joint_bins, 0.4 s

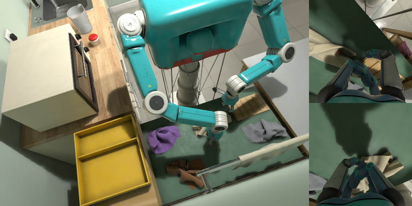R joints 62 11 -85 67 67 -69 -113, 426 -19 790, 0 0 -100, -100 -7 0, 0, tips 0 -5 120, -17 0 79, 0 9 122, 11 0 102. L joints 28 28 -64 111 36 -94 73, 284 125 793, 1 1 -100, -100 2 -1, 37, tips 0 23 119, -18 0 77, 0 -28 123, 11 0 98. Torso joints 539. Base. Camera 670 -264 1773, -48 0 -88, 25 96 -14

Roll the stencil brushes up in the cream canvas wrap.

128 128 128 128 128 128 128 33 128 113 133 128 128 128 128 140 132 128 128 128 128 128 128 128 128 128 128 76 128 128 128 128 128 128 128 128 128 128 128 128 128 128 128 128
